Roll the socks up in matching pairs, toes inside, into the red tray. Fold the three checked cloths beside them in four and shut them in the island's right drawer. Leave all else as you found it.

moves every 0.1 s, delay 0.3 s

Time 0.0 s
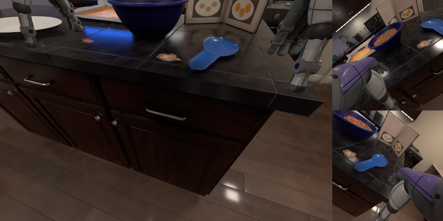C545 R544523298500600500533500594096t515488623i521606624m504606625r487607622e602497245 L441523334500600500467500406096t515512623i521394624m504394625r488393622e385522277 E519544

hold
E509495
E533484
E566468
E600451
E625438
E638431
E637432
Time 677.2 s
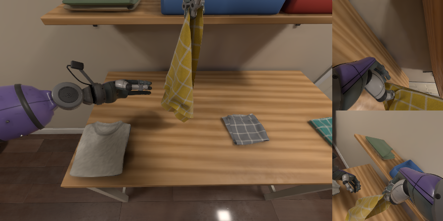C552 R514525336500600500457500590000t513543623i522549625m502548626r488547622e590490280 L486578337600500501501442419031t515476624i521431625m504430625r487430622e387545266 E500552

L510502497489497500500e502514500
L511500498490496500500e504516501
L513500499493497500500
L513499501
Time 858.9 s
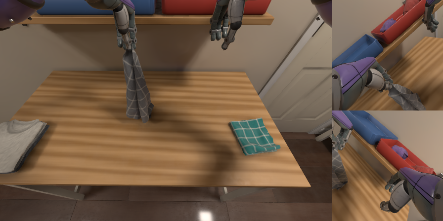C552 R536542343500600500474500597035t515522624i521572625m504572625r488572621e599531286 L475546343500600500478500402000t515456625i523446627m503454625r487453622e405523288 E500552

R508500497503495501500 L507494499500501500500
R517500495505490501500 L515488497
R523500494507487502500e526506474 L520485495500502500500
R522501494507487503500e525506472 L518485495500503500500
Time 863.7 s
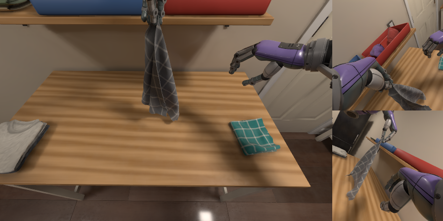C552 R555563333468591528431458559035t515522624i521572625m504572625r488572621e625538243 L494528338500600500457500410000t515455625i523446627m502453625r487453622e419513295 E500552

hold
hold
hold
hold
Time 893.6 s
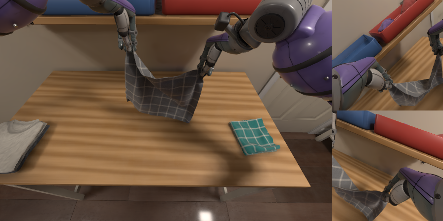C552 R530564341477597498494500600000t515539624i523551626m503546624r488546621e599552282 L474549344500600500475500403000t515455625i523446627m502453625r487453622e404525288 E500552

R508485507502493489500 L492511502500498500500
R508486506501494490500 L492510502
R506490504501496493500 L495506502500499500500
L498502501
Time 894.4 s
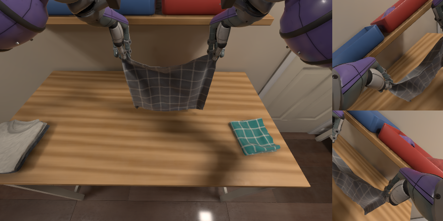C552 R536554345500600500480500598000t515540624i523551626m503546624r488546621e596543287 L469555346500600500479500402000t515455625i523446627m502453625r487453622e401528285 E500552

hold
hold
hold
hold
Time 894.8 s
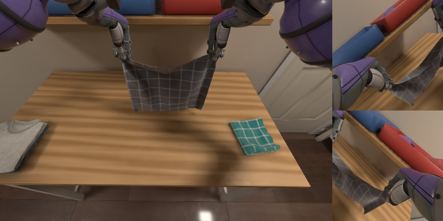C552 R536555345500600500480500598000t515540624i523551626m503546624r488546621e596543287 L469555346500600500479500402000t515455625i523446627m502453625r487453622e401528285 E500552

hold
hold
hold
hold
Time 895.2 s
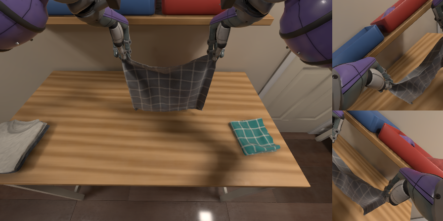C552 R536555345500600500480500598000t515540624i523551626m503546624r488546621e596543287 L469555346500600500479500402000t515455625i523446627m502453625r487453622e401528285 E500552

hold
hold
hold
hold
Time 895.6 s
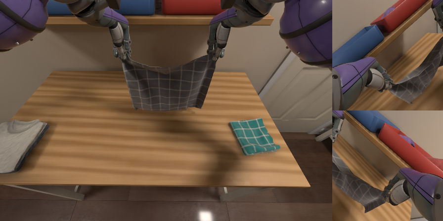C552 R536555345500600500480500598000t515540624i523551626m503546624r488546621e596543287 L469555346500600500479500402000t515455625i523446627m502453625r487453622e401528285 E500552

hold
hold
hold
hold
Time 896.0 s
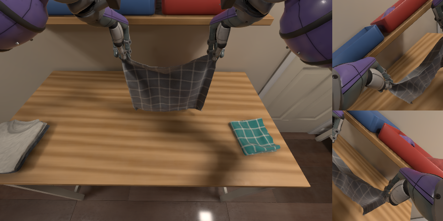C552 R536555345500600500480500598000t515540624i523551626m503546624r488546621e596543287 L469555346500600500479500402000t515455625i523446627m502453625r487453622e401528285 E500552

hold
hold
hold
R502505503e503499498 L498504502
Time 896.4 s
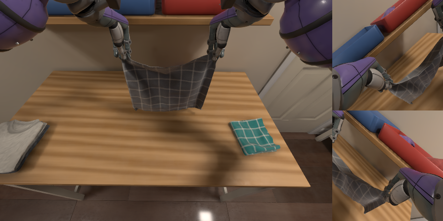C552 R536555345500600500480500598000t515540624i523551626m503546624r488546621e596543287 L469555346500600500479500402000t515455625i523446627m502453625r487453622e401528285 E500552

R504509505 L497509504
R505511505 L496511506
R505511505 L496511506
R503513502 L497513503
R501514498 L499515498
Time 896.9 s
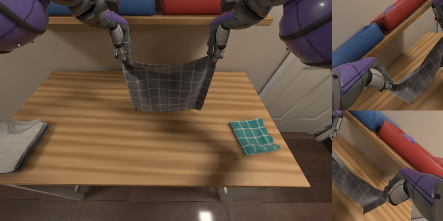C552 R537557347500600500480500598000t515540624i523551626m503546624r488546621e597544286 L469557347500600500479500402000t515455625i523446627m502453625r487453622e401530285 E500552

R500513493499500500500 L500513493499500500500
R500510490498500500500 L500510489498500500500
R500508488498500499500 L500507487498500501500
R500507487498500499500 L500508488498500501500
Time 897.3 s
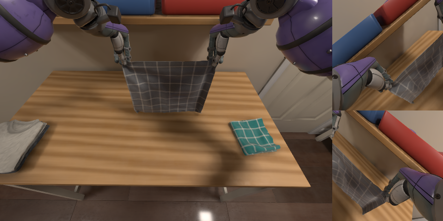C552 R538562347500600500480500598000t515540624i523551626m503546624r488546621e599546284 L468563347500600500479500402000t515455625i523446627m502453625r487453622e400533284 E500552

R500507488497500499500 L500508488497500501500e496498497
R500508489497500500500 L500508489496500501500
R500508489496500500500 L500507489497500501500
R500507489496500499500 L500507490497500500500
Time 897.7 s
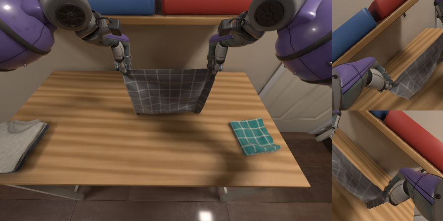C552 R538566342501600497480503598000t515540624i523551626m503546624r488546621e600548282 L468566342499600497479497402000t515455625i523446627m502453625r487453622e398533283 E500552

R500507490497500499500 L499508489497500500500
R500508490497500499500 L499508489496500501500
R500509488496500499500 L500509488496500501500
R500510487496500499500 L501510487496500501500
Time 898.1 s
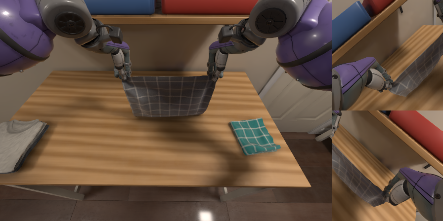C552 R537569337502600492480508598000t515540624i523551626m503546624r488546621e601549281 L468569337499600492479492403000t515455625i523446627m502453625r487453622e397533281 E500552

R500511486496500499500 L500511487496500501500
R500511486496500499500 L500510487496500501500
R500511487496500500500 L500510486496500501500
R500510487496500500500 L500511486496500501500
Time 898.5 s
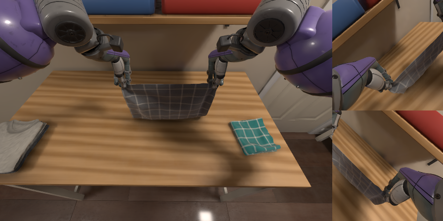C552 R537573332503599487480513597000t515540624i523551626m503546624r488546621e602550279 L468573332497599487479487403000t515455625i523446627m502453625r487453622e397535281 E500552

R500510488496500499500 L500511487496500501500
R500510488496500499500 L499510489496500501500
R500510489496499499500e503500496 L499509489497500501500
R500509489497499499500 L500509489497500501500
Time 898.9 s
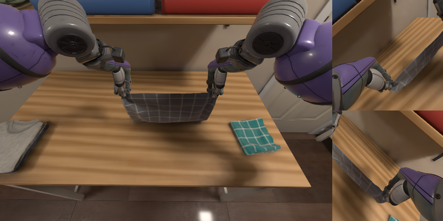C552 R537577326503598482480519596000t515540624i523551626m503546625r488546621e603552278 L468577326496598481479481404000t515455625i523446627m502453625r487453622e396536280 E500552

R500509489497500499500 L500509489497500501500
R500510488496500499500 L500510489496500500500
R500509489496500499500 L500509489496500500500
R500509489497500500500 L500509489497500501500
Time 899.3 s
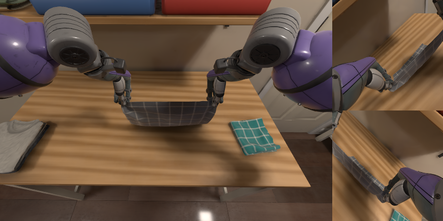C552 R537581321505597477480524595000t515540624i523551626m503546625r488546621e604553276 L467582321495597477480476405000t515455625i523446627m502453625r487453622e396538279 E500552

R500509489497500500500 L500509489497500501500
R500509489497500499500 L500509489497500501500
R500510489496500499500 L500510489496500501500
R500511489496500499500 L500511489496500501500
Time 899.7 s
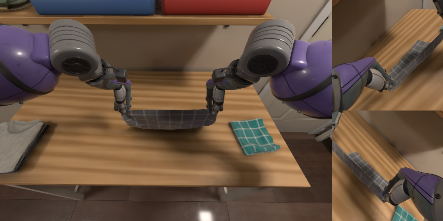C552 R537585316506596472480528594000t515540624i523551626m503546625r488546621e605554275 L467585316494596472480472406000t515455624i523446627m502453625r487453622e395539278 E500552

R500511489496500499500 L500511489496501501500
R500510489497500499500 L500510489497501501500
R500510489497500499500 L500510489497500501500
R500511489496500499500 L500511489496500501500
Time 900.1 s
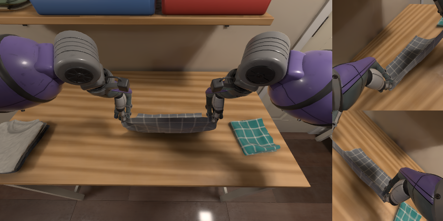C552 R537589311507594467481533592000t515540624i523551626m503546625r488546621e605556273 L468590311493594467480466408000t515455624i523446627m502453625r487453622e395541278 E500552

R500511489496500499500 L500511489496500501500
R500510489496500500500 L500511489496500500500
R500510490496500500500 L499510490496500500500e500501499
R500511491496500499500 L499510491496500501500
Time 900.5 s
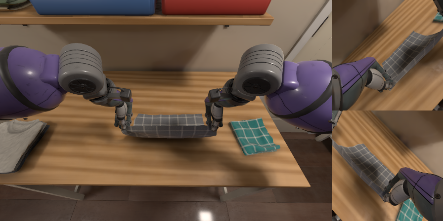C552 R537594306508592462482539590000t515540624i523551626m503546625r488546621e605558272 L468594307492592462480461410000t515455624i523446627m502453625r487453622e395543277 E500552

R500511491496500499500 L500510492497500501500
R500511492496500499500 L500511491496500501500
R500511492496500499500 L500511491496500501500
R500510492497500499500 L500510492497500501500
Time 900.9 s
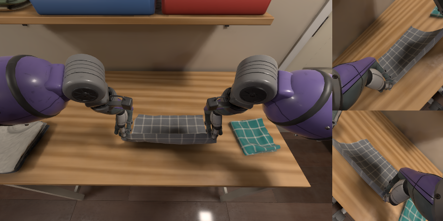C552 R537598302509590457482544588000t515540624i523551626m503546625r488546621e605560271 L467598302491590457481456412000t515455624i523446627m502453625r487453622e395544277 E500552

R500506495498500500500 L500507495498500501500
hold
hold
hold
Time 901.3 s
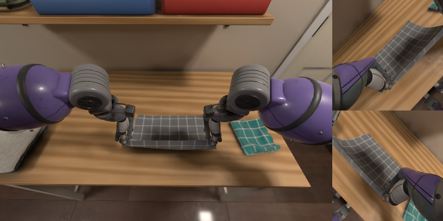C552 R537602298510588453483548586000t515540624i523551626m503546625r488546621e605561270 L467602299490588453481452414000t515454624i523446627m502453625r487453622e395546277 E500552

R502500506 L501500506
R503500512 L502500512
R503500515 L502500516
R503500516 L502500516
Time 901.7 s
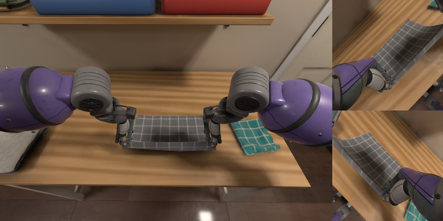C552 R537602299509587452482548586000t515540624i523551626m503546625r488546621e605561270 L468603299489587453481451415000t515454624i523446627m502453625r487453622e396546277 E500552

R502501516 L501501516
R501502517499500499500 L500501517499500500500
R501502518 L500502518
R500502518e494497509 L500502518499500500500
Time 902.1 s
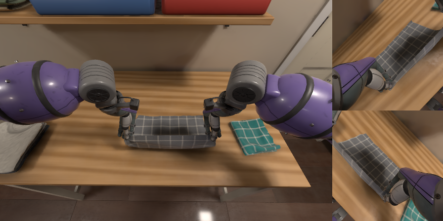C552 R538603305509587452482549586000t515540624i523551626m503546625r488546621e604561272 L468603306489587452481451415000t515454624i523446627m502453625r487453622e398547280 E500552

R501502516499500500500 L500503516499500500500
R500503514 L500503514499500500500
R500504513499500500500 L500503513499500501500
R500504513499500499500 L500504513499500501500e506497506
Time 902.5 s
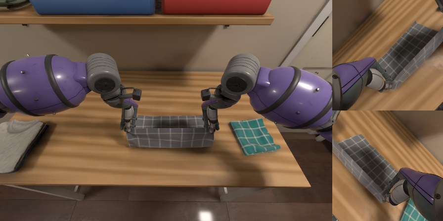C552 R539603313510586451483550585000t515540624i523551626m503546625r488546621e601560275 L469604313490586450482449416000t515454624i523446627m502453625r487453622e401547282 E500552

R501504513498499499500 L500504513499500500500
R501504513 L499504513498500500500
R500505512498500500500 L500505512
R500506512498500500500 L500506512498500501500
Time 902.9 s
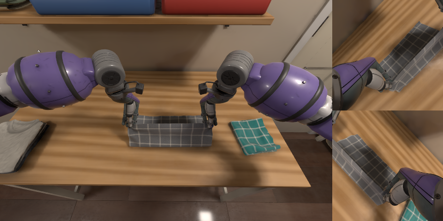C552 R539605318511585449483553583000t515540624i523551626m503546625r488546621e598561278 L469605318489585449482448417000t515454624i523446627m502453625r487453622e404547285 E500552

R500506512497500499500 L500507512497500501500
R500506512497500499500 L500507512497500501500
R500507512497500499500 L499507512497500501500
R500507512497500499500 L500507512497500501500
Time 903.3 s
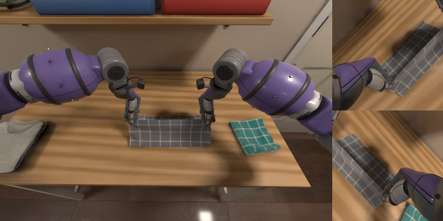C552 R539607323511583446483556581000t515540624i523551626m503546625r488546621e594561281 L469607323488583446482444419000t515454624i523446627m502453625r487453622e407548287 E500552

R501508512497500499500 L500508512497500501500
R500508511497500500500 L500508511497501501500
R500509510498500500500 L500509510497500501500
R500509509498500499500 L500509509497500501500
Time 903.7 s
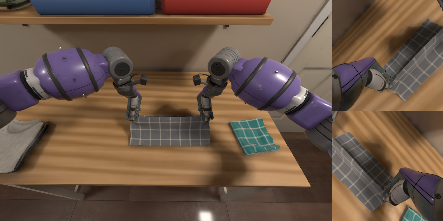C552 R539610328512580441484560579000t515540624i523551626m503546625r488546621e590562284 L469610328488580442483440422000t515454624i523446627m502453625r487453622e412549290 E500552

R501509509497500499500 L500509509498500500500
R500509510497500499500 L499509510498500500500
R500510510497500499500 L500510510497500501500
R500511509497500499500 L500511510497500501500
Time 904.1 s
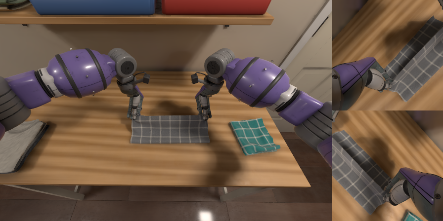C552 R539614332513578438484563576000t515540624i523551626m503546625r488546621e586562287 L469614332487577438484437424000t515454624i523446627m502453625r487453622e417550292 E500552

R501511509497500499500 L500511509497500501500
R501510509497500499500 L500510508497500501500
R500507505 L500507505
hold
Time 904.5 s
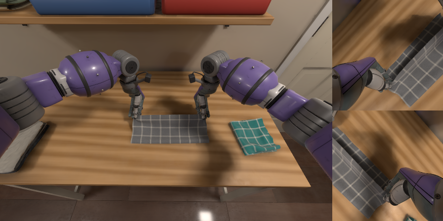C552 R539618336513574434485567573000t515540624i523551626m503546625r488546621e580563289 L469618336486574434484433427000t515454624i523446627m502453625r487453622e423552295 E500552

R500500500
hold
hold
hold
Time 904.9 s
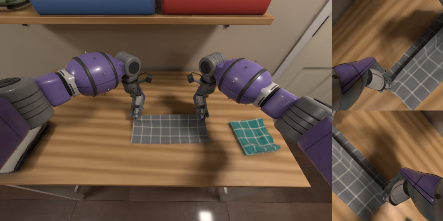C552 R539620337514573433486568572000t515540624i523551626m503546625r488546621e578563291 L469620337486573433485432429000t515454624i523446627m502453625r487453622e425553295 E500552

R500502501499499500500 L499502501499500500500
R501504503498500500500 L500504503498500500500
R500505504498500500500 L500505504497501501500
R501506505498500499500 L500505505
R500507506498500499500 L500506507498500501500
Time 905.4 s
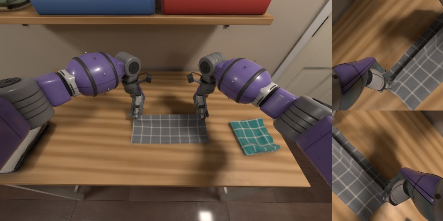C552 R539620338514572432485569571000t515540624i523551626m503546625r488546621e577563291 L469621338486572432485431429000t515454624i523446627m502453625r487453622e426553296 E500552

R500507507498500499500 L499508508
R500505505 L500506505499500500500
hold
L500500500
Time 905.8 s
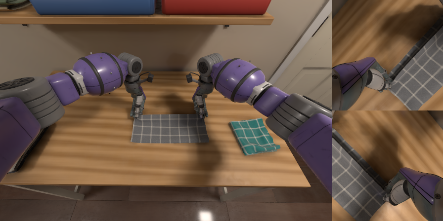C552 R539623340514570430486572568000t515540624i523551626m503546625r488546621e572562293 L469623341485570430485428432000t514454624i523446627m502453625r487453622e432554297 E500552

hold
hold
R500499499 L499499499
R501498498t502520491i497487494m502498498r499505501 L499498498t503482491i497514494m502502497r500495500
